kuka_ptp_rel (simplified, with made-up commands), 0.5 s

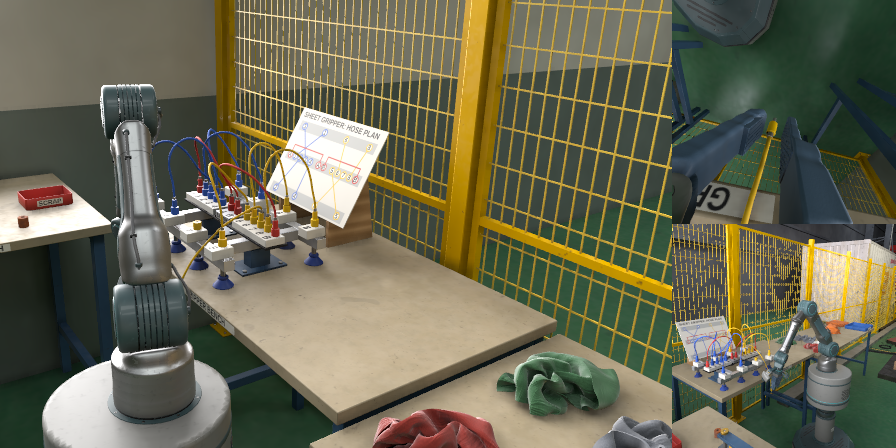R joints -83 31 121 -33 27 103, 149 461 778, 25 4 -97, -16 99 0, 24. Torso joints 83. Base. Camera -186 -1117 1599, 44 83 -34, 89 -45 4

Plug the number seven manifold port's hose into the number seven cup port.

PTP_REL {A1 1.15, A2 1.30, A3 -0.57, A4 -1.01, A5 -0.90, A6 -0.02}
